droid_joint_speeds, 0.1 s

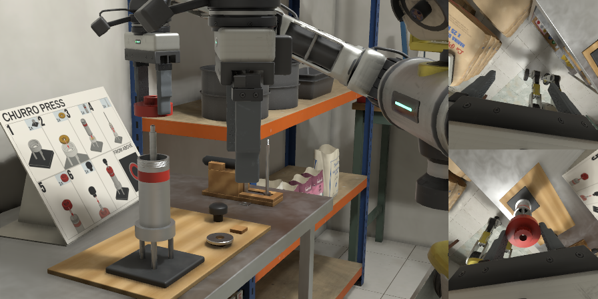R joints 115 24 -94 71 -69 103 -163, 502 -131 1108, -1 1 -100, 52 -85 -1, 65. L joints -18 129 34 97 128 -95 26, 390 334 1134, 0 0 -100, 0 -100 0, 110. Torso joints 370. Base. Camera 440 917 1275, -6 -97 -23, -100 6 0

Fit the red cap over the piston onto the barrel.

[-0.07, 0.02, -0.01, 0.04, -0.04, -0.06, -0.06, 0.50, -0.01, 0.01, 0.00, 0.00, 0.00, 0.00, 0.00, 0.00, 0.000, 0.000, 0.000, 0.00]
